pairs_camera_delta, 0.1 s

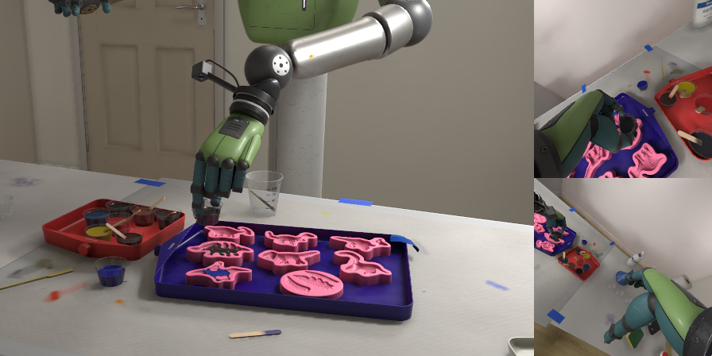R -332 -319 1184, -2 95 30, -29 28 -91, 96, tips 15 -12 123, 21 106 124, 4 106 125, -13 107 122, -28 104 102. L -86 37 931, -19 92 33, 36 -25 90, 22, tips 15 -21 125, 15 -72 125, 6 -44 67, -10 -42 59, -22 -41 54. Camera 400, 2 -95 -30

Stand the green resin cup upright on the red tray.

R: position x=+0 y=+0 z=+0 | L: position x=-26 y=-13 z=+11 rotation rx=+0.1 ry=-7.2 rz=-2.2 grip=-15 thumb thumb_x=+1 thumb_y=-7 thumb_z=-1 index index_x=+1 index_y=+7 index_z=-1 middle middle_x=+0 middle_y=+0 middle_z=+0 ring ring_x=+1 ring_y=+1 ring_z=+1 little little_x=+1 little_y=+0 little_z=+0
